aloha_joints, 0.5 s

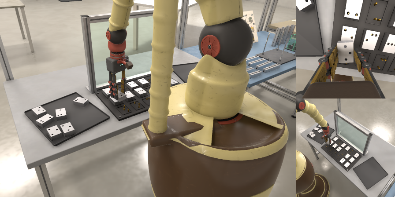R joints -22 22 43 94 1 22 -8, 489 190 88, -1 0 -100, 48 -88 -1, 41. Torso joints 358. Base. Camera -433 364 648, 80 -28 -54, -31 -95 4
[-0.386, 0.380, 0.742, 1.643, 0.026, 0.382, -0.133, 0.31, 0.358, 0.000, 0.000, 0.000]

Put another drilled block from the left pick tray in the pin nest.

[-0.243, 0.322, 0.792, 1.738, 0.009, 0.306, -0.043, 0.24, 0.358, 0.000, 0.000, 0.000]
